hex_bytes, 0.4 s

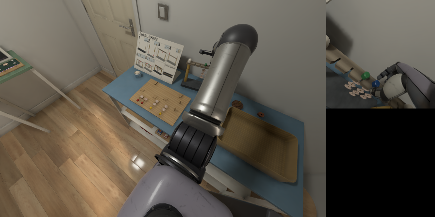R 323 465 633, 0 100 7, 55 -6 83, 14, tips 13 20 104, 13 57 106, 5 37 59, -8 34 52. Base. Head -55 58. Camera 1490, 0 85 53, 100 0 0

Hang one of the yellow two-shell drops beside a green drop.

804806782800800800CF48008008008008008008017FE8228007FF80D800800800800800
